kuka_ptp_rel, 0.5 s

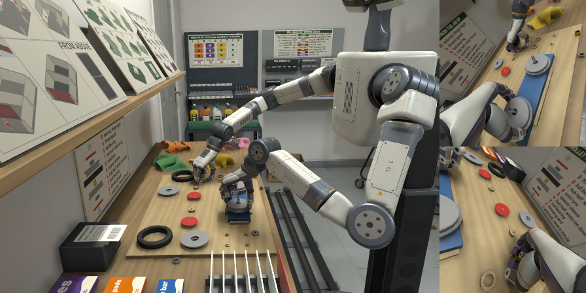R joints 61 49 -86 91 62 -36 13, 587 -199 10, 0 0 -100, 81 58 0, 2, tips 18 33 106, 18 57 108, 6 43 72, -10 40 64, -21 39 58. L joints 22 26 -38 116 32 -78 9, 474 66 57, -1 0 -100, -77 64 1, 65, tips 15 -8 125, 24 -87 125, 6 -88 125, -10 -43 56, -22 -42 51. Torso joints 758. Base. Camera 550 966 522, -2 -96 -29, -100 3 -2

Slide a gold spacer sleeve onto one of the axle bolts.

R: PTP_REL {A1 2.11, A2 1.67, A3 1.12, A4 3.22, A5 1.25, A6 -3.11, A7 0.42}
R: GRIP(0.0)
R: SET_thumb({thumb_x -0.9, thumb_y 0.8, thumb_z -0.5})
R: SET_index({index_x 0.3, index_y -2.1, index_z 0.3})
R: SET_middle({middle_x 0.1, middle_y 0.1, middle_z -4.7})
R: SET_ring({ring_x 0.1, ring_y -0.1, ring_z -4.6})
R: SET_little({little_x -0.3, little_y 0.6, little_z -3.2})
L: PTP_REL {A1 -0.01, A2 0.00, A3 -0.02, A4 0.05, A5 -0.04, A6 -0.02, A7 0.03}
L: GRIP(50.1)
